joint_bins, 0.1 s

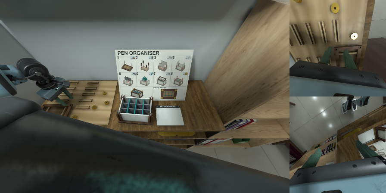R joints 18 120 29 130 -50 90 -132, 290 -321 359, 0 0 -100, 0 100 0, 110. L joints 78 95 -74 114 -94 76 -73, 331 511 90, -1 0 -100, -100 5 1, 38. Torso joints 470. Base. Head 15 53. Camera 142 19 541, 58 15 -80, 26 -97 0

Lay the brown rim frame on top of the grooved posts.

128 128 128 128 128 128 128 255 126 131 127 120 132 124 130 88 128 128 128 128 128 128
